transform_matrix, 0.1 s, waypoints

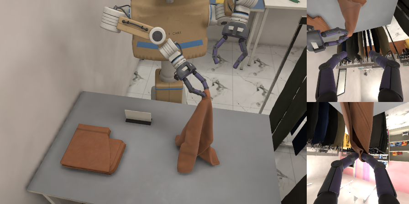R 516 122 461, 63 59 -51, -69 72 0, 0, tips 0 -5 147, 0 12 148. L 482 199 591, 52 -24 -82, 42 91 0, 55, tips 0 36 146, 0 -36 147. Base. Camera 1207 -50 1177, -67 -3 -74, -1 100 -4
right matrix: -0.365 -0.690 0.626 0.516 -0.351 0.724 0.594 0.122 -0.863 -0.003 -0.506 0.461; gripper: 0.000; thumb: 0.000 -0.005 0.147; index: 0.000 0.012 0.148
left matrix: -0.740 0.422 0.524 0.482 0.345 0.907 -0.242 0.199 -0.577 0.002 -0.817 0.591; gripper: 0.055; thumb: 0.000 0.036 0.146; index: 0.000 -0.036 0.147
base: 0.000 0.000 0.000

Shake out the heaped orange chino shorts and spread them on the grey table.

right matrix: -0.364 -0.690 0.626 0.516 -0.349 0.724 0.595 0.122 -0.863 -0.002 -0.505 0.462; thumb: 0.000 0.025 0.127; index: 0.000 -0.032 0.118
left gripper: 0.056; index: 0.000 -0.037 0.147
base: 0.000 -0.001 0.000
